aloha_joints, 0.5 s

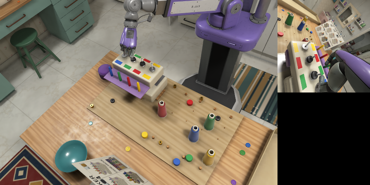R joints 37 104 26 31 -81 -69, 554 -260 255, 8 -15 -98, 86 50 0, 16, tips 17 23 104, 17 73 105, 7 35 84, -8 31 74, -18 31 65. Torso joints 693. Base. Camera 1132 288 1037, -42 -40 -81, -56 82 -11
[0.651, 1.820, 0.026, 0.533, -1.413, -1.212, 0.18, 0.017, 0.023, 0.104, 0.017, 0.073, 0.105, 0.007, 0.035, 0.084, -0.008, 0.031, 0.074, -0.018, 0.031, 0.065, 0.693, 0.000, 0.000, 0.000]

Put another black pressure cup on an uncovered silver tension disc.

[0.375, 1.923, 0.009, 0.224, -1.295, -0.580, 0.18, 0.017, 0.022, 0.104, 0.017, 0.073, 0.105, 0.006, 0.036, 0.086, -0.008, 0.031, 0.078, -0.018, 0.033, 0.070, 0.693, 0.000, 0.000, 0.000]
